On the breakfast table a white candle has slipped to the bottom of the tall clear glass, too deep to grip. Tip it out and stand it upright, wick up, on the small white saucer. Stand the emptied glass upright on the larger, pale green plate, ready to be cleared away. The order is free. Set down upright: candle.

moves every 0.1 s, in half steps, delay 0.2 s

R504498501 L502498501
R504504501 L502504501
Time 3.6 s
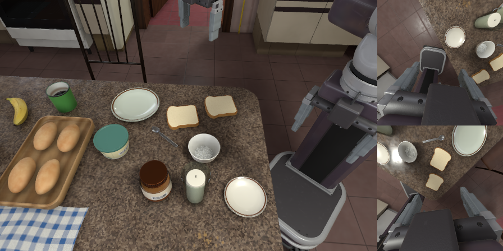C550 R504581403500600500428500569094e545467402 L561590315500600500427500568094e605478324

R502516499e498520499 L504518501e500520500
R502532499e500536500 L504534499e500536500
R504546499e498548499 L504546499e498546499
R504550501e494548500 L502550501e496548499
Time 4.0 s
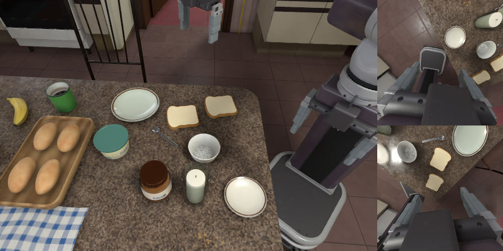C550 R504584403500600500428500569094e544468402 L561593315500600500427500568094e604480324

R502544501e496544501 L502544501e498546501
R502540501e500542500 L502540501e500542500
R502534501e502540501 L504536499e502540501
R502522501e508532500 L504524499e506532502
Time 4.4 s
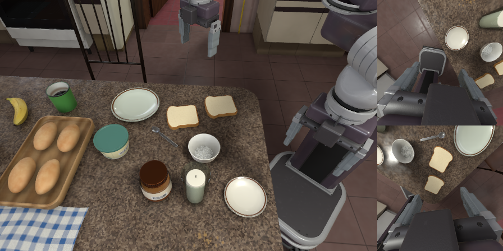C550 R504594403500600500428500569094e544478402 L561603315500600500427500568094e604490324

R504508499
L504500501
hold
R502500501 L502502501
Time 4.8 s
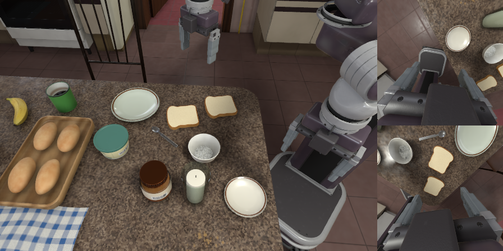C550 R504599403500600500428500569094e545485402 L561607315500600500427500568094e605496324

hold
R502498499499500502500
R505498491500502508500
R506498479500504515500 L502496499499502502500
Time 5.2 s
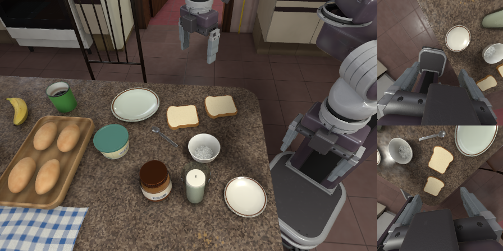C550 R504599403500600500428500569094e545485402 L561607315501600500427500568094e605496324

R508498459498506522500 L501494498499504504500
R512502439495506530500 L497494497500508506500
R513504420492504535500 L493492496499510510500
R516506411489500536500 L492490493499512512500
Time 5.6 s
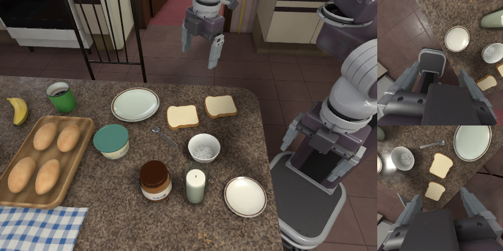C550 R505599395484599499431490572094e549482397 L560607314498600500429499571094e605496324

R516508409484500535500 L490488493498516514500
R515510404480500534500 L489488495499518516500
R513514404476498531500 L487486494499518516500
R512518410473498528500 L487488494497518516500
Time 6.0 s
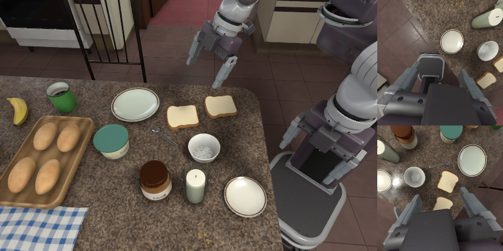C550 R507601379462592491436481574094e552482390 L558605313490599500436494577094e607494323

R511522414471498527500 L487488494497518516500
R510524417469498526500 L489486495499518516500
R511526420466500523500 L489486495499518516500
R510528424465500521500 L491488495497516516500
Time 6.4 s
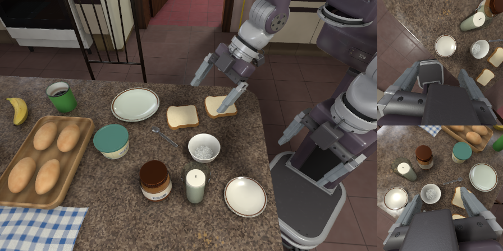C550 R509605360445580476439481577094e551489380 L555603312478598501448488585094e609492322

R509530428465498519500 L491490495498516514500
R506532429466498517500 L493490496500516515500
R504536428466500517500 L494492498500516515500
R506540431467500520500 L496492499498516514500
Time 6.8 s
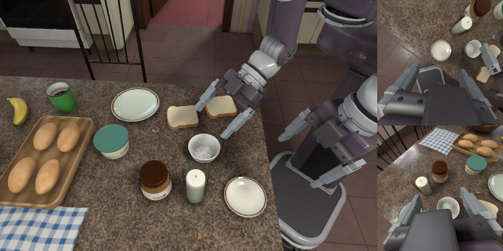C550 R510612344434562458441492580094e547505368 L552601311468595503461484591094e612491321

R505544433472498523500 L498494499499514512500
R503544438479496523500 L500496500500510508500
R503538453487498515500 L499498502500508506500
R503528470496500507500
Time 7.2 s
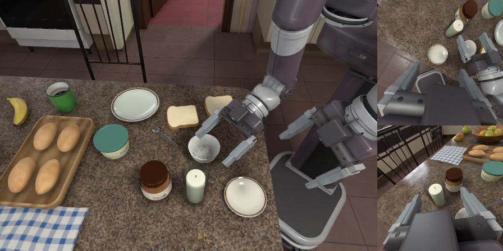C550 R510622328426540446441500581094e548530354 L551600310459591506473481594094e617493320

R503516484499500504500 L503498503499502502500
hold
L502498501
hold
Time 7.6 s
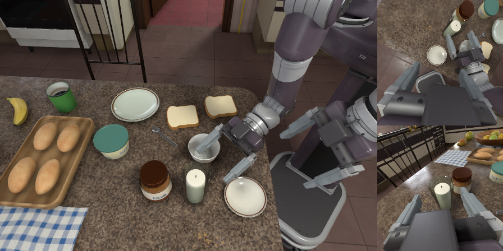C550 R510626324425536445441500581094e550537351 L551599311457590507475481595094e618493321

hold
hold
R502496501 L504498501
L506496502
hold
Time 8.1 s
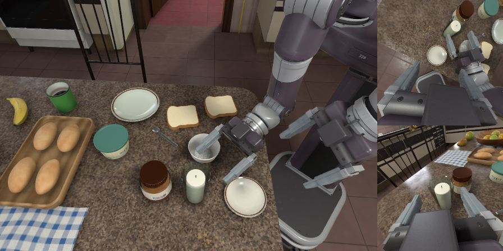C550 R510626324425536445441500581094e550537351 L551599311457590507475481595094e618493320

hold
hold
R493508496
R482518491
R473530486
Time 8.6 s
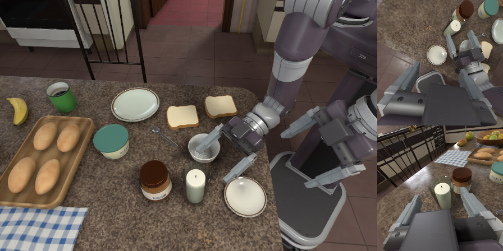C550 R510626324425536445441500581094e550537351 L551599311457590507475481595094e618493320

R468536482
R470534483
R475528484
R479526486
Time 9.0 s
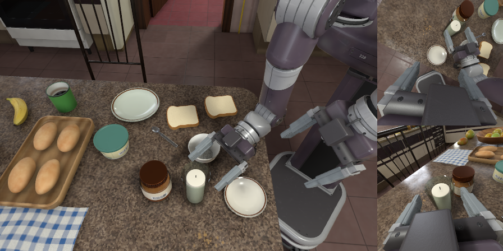C550 R504632321425536445441500581094e548542352 L551599311457590507475481595094e618493320

R482524484
R485520487
R488516490500500500460
R495506494500500500460
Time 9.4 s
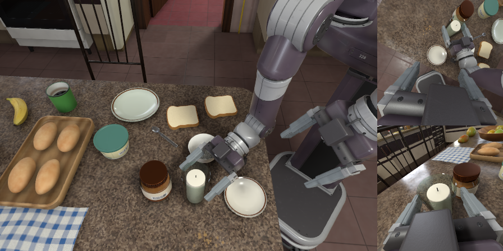C550 R499638317425536445441500581094e546549352 L551599311457590507475481595094e618493321

R502498501500500500460
R502494501500500500460
R502494501500500500490
R502494501500500500490
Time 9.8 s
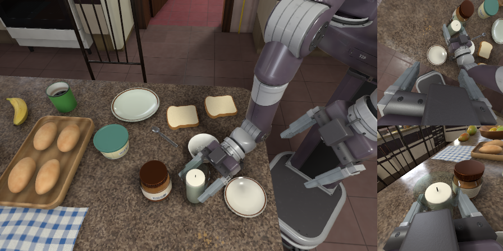C550 R497640316425536445441500581072e546551352 L551599311457590507475481595094e618493321

R502494501500500500490
hold
R502494499499500502500
hold
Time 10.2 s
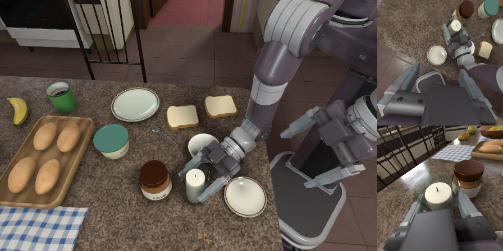C550 R497640316425536445441500581071e546551352 L551599311457590507475481595094e618493321

hold
hold
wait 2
R504492501
hold
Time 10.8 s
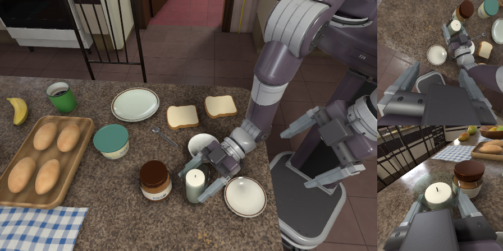C550 R497640316425536445441500581071e546551352 L551599311457590507475481595094e618493321

hold
hold
R503484503
R503468503
R502450501
